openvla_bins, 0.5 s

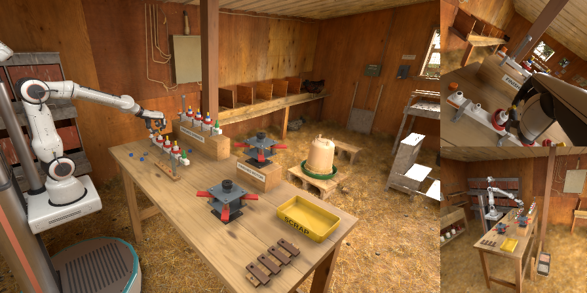R -390 -94 1493, 19 82 54, 75 -47 46, 0, tips 25 52 154, 26 80 157, 9 64 88, -14 61 79, -31 60 72. Base. Camera 1522, 0 -91 -41

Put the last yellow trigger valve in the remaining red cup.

126 130 126 120 125 135 0 128 128 128 128 128 128 128 128 128 128 128 128 128 128 128 128 128 128
